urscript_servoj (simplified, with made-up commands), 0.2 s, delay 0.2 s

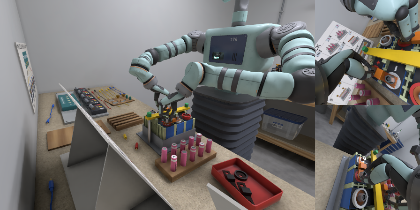R joints 68 29 -65 72 145 -111 -63, 423 -52 124, 0 1 -100, -87 49 1, 4, tips 13 28 104, 13 52 106, 5 37 62. L joints 55 39 -60 106 62 -79 69, 477 51 122, 0 0 -100, -87 49 0, 4, tips 12 -27 105, 13 -51 105, 5 -37 62. Torso joints 353. Base. Camera 831 476 378, -55 -76 -34, -81 58 2
right: servoj([1.1909, 0.5131, -1.1428, 1.2526, 2.5328, -1.9363, -1.0975])
right: rq_move(241)
right: set_thumb([0.013, 0.028, 0.104])
right: set_index([0.013, 0.052, 0.106])
right: set_middle([0.005, 0.037, 0.062])
left: servoj([0.9609, 0.6882, -1.0555, 1.8470, 1.0788, -1.3726, 1.1974])
left: rq_move(241)
left: set_thumb([0.012, -0.027, 0.105])
left: set_index([0.013, -0.051, 0.105])
left: set_middle([0.005, -0.037, 0.062])
set_torso([0.353])
set_base([0.000, 0.000, 0.0000])

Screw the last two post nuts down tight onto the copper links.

right: servoj([1.1304, 0.5956, -1.1048, 1.3767, 2.3988, -1.7070, -0.9261])
right: rq_move(255)
right: set_thumb([0.015, 0.043, 0.098])
right: set_index([0.016, 0.035, 0.099])
right: set_middle([0.005, 0.037, 0.058])
left: servoj([0.9889, 0.7320, -1.0706, 1.7859, 1.2505, -1.1658, 0.7367])
left: rq_move(255)
left: set_thumb([0.014, -0.043, 0.099])
left: set_index([0.015, -0.037, 0.100])
left: set_middle([0.005, -0.037, 0.058])
set_base([0.000, 0.000, -0.0001])
